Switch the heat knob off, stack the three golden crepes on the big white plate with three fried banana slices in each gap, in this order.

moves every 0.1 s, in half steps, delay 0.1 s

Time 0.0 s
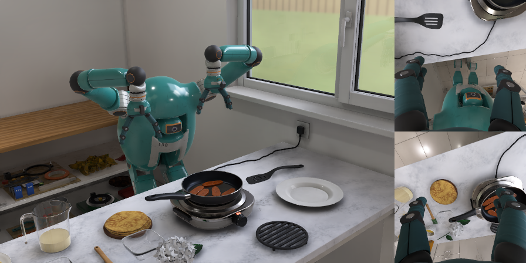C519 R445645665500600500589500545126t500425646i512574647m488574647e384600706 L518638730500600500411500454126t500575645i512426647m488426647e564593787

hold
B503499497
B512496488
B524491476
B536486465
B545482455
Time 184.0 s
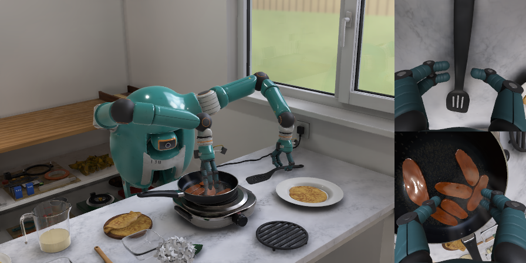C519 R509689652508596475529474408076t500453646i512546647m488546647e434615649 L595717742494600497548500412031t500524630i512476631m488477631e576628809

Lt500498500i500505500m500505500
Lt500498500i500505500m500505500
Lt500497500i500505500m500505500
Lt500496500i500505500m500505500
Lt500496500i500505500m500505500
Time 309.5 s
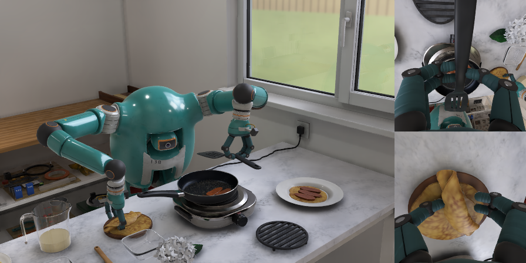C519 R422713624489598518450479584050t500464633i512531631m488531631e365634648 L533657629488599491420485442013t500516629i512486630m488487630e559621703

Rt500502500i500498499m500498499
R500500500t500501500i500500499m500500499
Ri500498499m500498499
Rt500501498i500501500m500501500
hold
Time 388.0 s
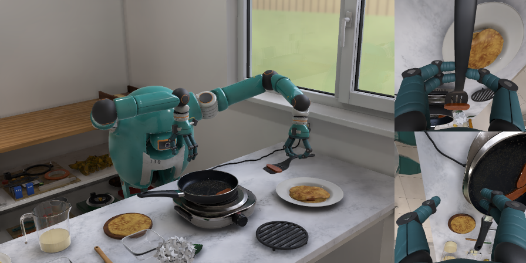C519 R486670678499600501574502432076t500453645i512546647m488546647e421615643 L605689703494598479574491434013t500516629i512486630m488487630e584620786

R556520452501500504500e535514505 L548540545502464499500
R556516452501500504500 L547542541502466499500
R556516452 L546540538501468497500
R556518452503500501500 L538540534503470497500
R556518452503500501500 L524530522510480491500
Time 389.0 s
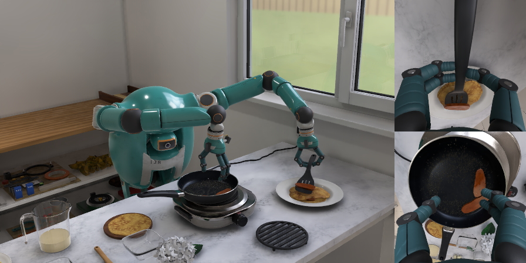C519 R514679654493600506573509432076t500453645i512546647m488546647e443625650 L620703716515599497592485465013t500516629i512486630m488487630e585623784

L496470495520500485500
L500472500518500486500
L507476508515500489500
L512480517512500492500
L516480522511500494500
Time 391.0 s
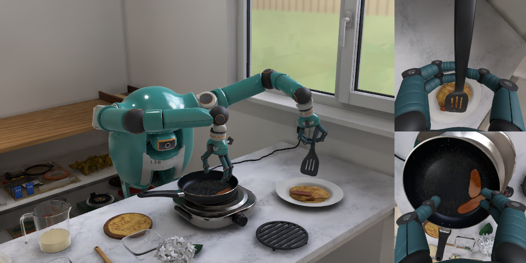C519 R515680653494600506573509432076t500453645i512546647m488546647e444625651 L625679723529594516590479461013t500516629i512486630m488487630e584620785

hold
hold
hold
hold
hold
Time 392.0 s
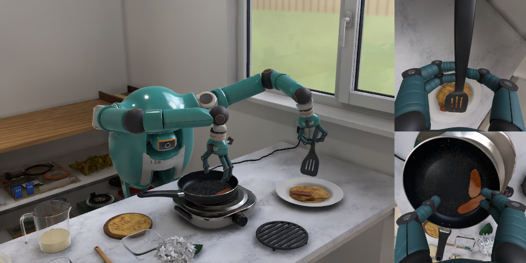C519 R515680653494600506573509432076t500453645i512546647m488546647e444625651 L625679723529594516590479461013t500516629i512486630m488487630e585620785

hold
hold
hold
hold
hold
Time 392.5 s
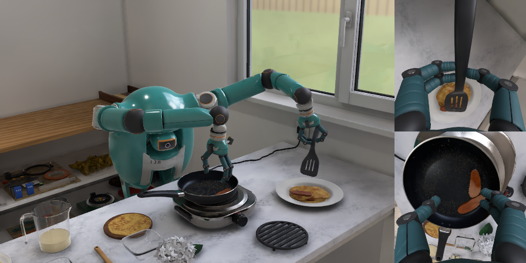C519 R515680653494600506573509432076t500453645i512546647m488546647e444625651 L625679723529594516590479461013t500516629i512486630m488487630e585620785

hold
hold
hold
hold
hold
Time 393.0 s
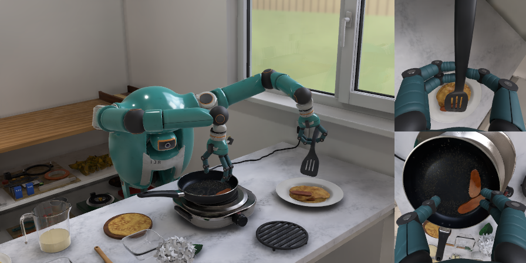C519 R515680653494600506573509432076t500453645i512546647m488546647e444625651 L625679723529594516590479461013t500516629i512486630m488487630e585620785

hold
hold
hold
hold
hold
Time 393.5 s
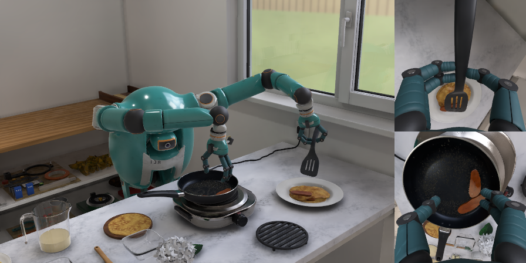C519 R515680653494600506573509432076t500453645i512546647m488546647e444625651 L625679723529594516590479461013t500516629i512486630m488487630e585620785

hold
hold
hold
hold
hold
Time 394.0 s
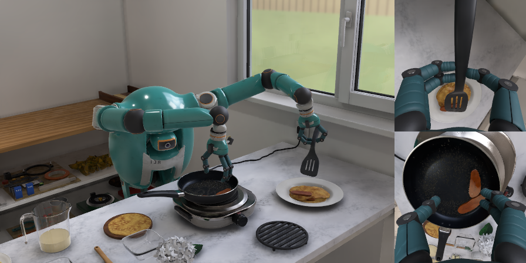C519 R515680653494600506573509432076t500453645i512546647m488546647e444625651 L625679723529594516590479461013t500516629i512486630m488487630e585620785

hold
hold
hold
hold
hold
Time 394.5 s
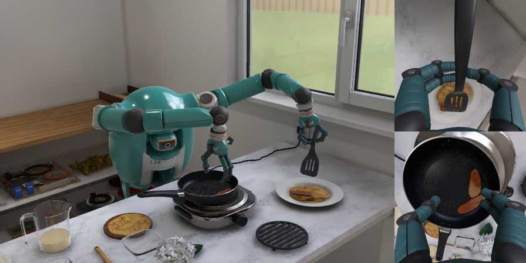C519 R515680653494600506573509432076t500453645i512546647m488546647e444625651 L625679723529594516590479461013t500516629i512486630m488487630e585620785

hold
hold
hold
hold
hold
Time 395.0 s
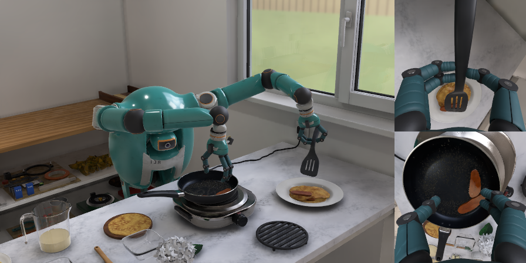C519 R515680653494600506573509432076t500453645i512546647m488546647e444625651 L625679723529594516590479461013t500516629i512486630m488487630e585620785

hold
hold
hold
hold
hold
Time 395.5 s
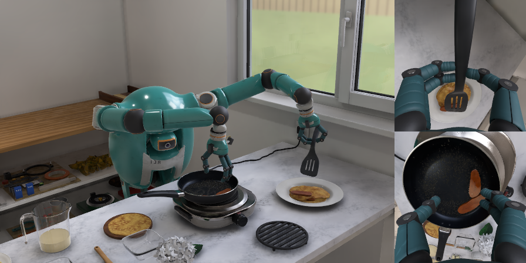C519 R515680653494600506573509432076t500453645i512546647m488546647e444625651 L625679723529594516590479461013t500516629i512486630m488487630e585620785

hold
hold
hold
hold
hold
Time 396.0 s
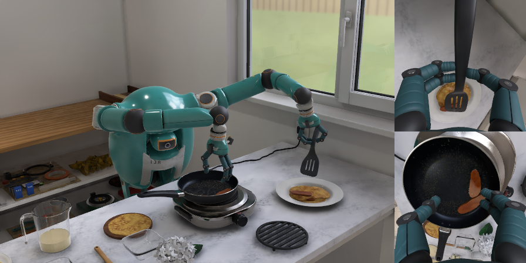C519 R515680653494600506573509432076t500453645i512546647m488546647e444625651 L625679723529594516590479461013t500516629i512486630m488487630e585620785

hold
hold
hold
hold
hold
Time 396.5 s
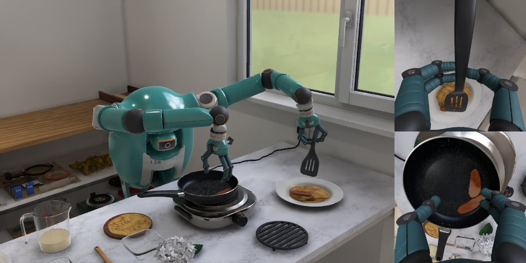C519 R515680653494600506573509432076t500453645i512546647m488546647e444625651 L625679723529594516590479461013t500516629i512486630m488487630e585620785

hold
hold
hold
hold
hold
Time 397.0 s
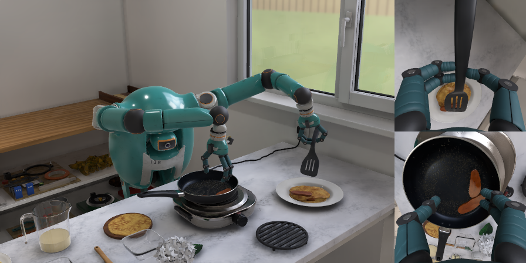C519 R515680653494600506573509432076t500453645i512546647m488546647e444625651 L625679723529594516590479461013t500516629i512486630m488487630e585620785

hold
hold
hold
hold
hold
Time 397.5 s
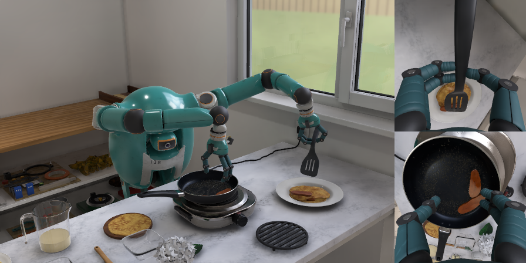C519 R515680653494600506573509432076t500453645i512546647m488546647e444625651 L625679723529594516590479461013t500516629i512486630m488487630e585620785

hold
hold
R506520498499500498500 L499484490498512501500
R510540497499500496500 L498468480499524503500
R507550496497500497500 L497458472499532504500
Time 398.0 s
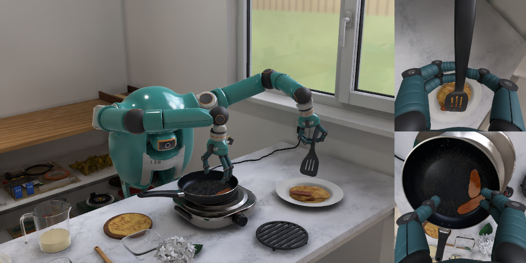C519 R516681653494600505573508432076t500453645i512546647m488546647e444626651 L625678722529595514589479458013t500516629i512486630m488487630e584620785

R505546496497500497500 L496456468499536504500
R506536498 L493456466497536505500
R504526499 L489458466497536505500
R500516500 L484466463499538503500
R498510501 L478474459501538502500
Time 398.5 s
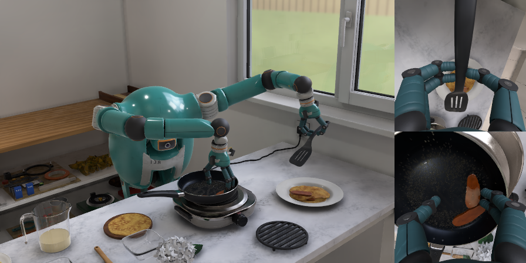C519 R517692652496600504573505432076t500453645i512546647m488546647e445632650 L623665712528596502569482430013t500516629i512486630m488487630e586621781

R496506501501500502500 L471480455499538503500
R495504504503500503500 L465488450499538503500
R490500509506500504500 L462490449501538502500
R485496513507500508500 L462492449501536502500i500513493m500511495
R478494516511500513500 L462492449499536503500
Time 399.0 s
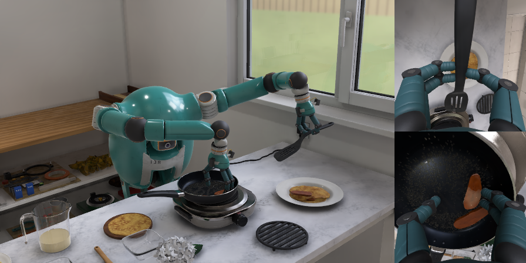C519 R516693654493600506573509432076t500453645i512546647m488546647e445633650 L614661699525597493540483410013t500516629i512486630m488487630e588624774

R473492519516500516500 L462492449499538503500
R468492523516500518500 L462492449501538502500
R466490524516500518500 L462492447501538502500
R466490524519500519500 L462492449501538502500e502506460
R465490522519500519500 L462492449499536503500e500502460
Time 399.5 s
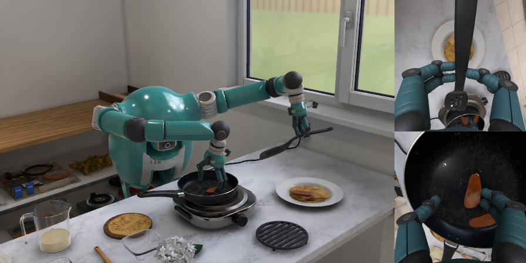C519 R508691659480596518571527435076t500453645i512546647m488546647e445633650 L605659686519597486510484402013t500516629i512486630m488487630e589626765

R468492523516500518500 L462492449499536503500
R469494521513500515500e495496497 L461494450501538502500
R470496518510500511500e491482497 L460492448501538502500
R474496517507500508500 L462492449499538503500
R481498513504500505500 L466492454499534503500
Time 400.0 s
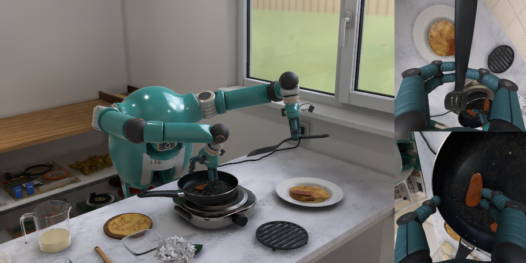C519 R498689665466588532565547440076t500453645i512546647m488546647e443632649 L593657671511597480473484405013t500516629i512486630m488487630e588628750

R486500509503500503500 L473494462501528502500
L484496478501516502500
hold
L500500500
hold
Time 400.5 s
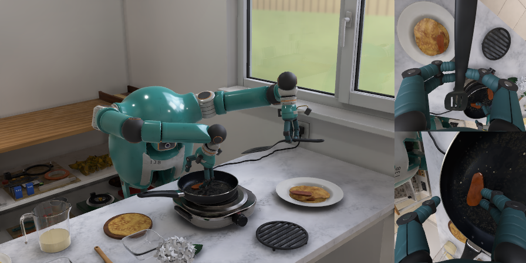C519 R496689667464587533564549441076t500453645i512546647m488546647e442633648 L588656664506598479457483411013t500516629i512486630m488487630e587629745

hold
hold
hold
hold
hold
